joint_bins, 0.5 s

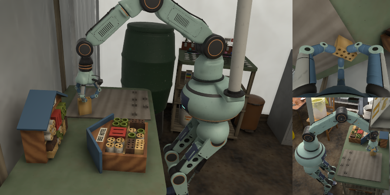R joints -9 47 79 -2 47 -12, 573 95 83, 0 0 -100, 93 37 0, 32, tips 0 -24 132, 21 11 133, -21 11 133. Torso joints 286. Base. Camera 407 1110 581, -11 -90 -43, -99 9 7

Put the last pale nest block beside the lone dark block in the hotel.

127 107 127 128 150 128 30 128 128 128 127 128 128 128 128 128 128 128 128 128
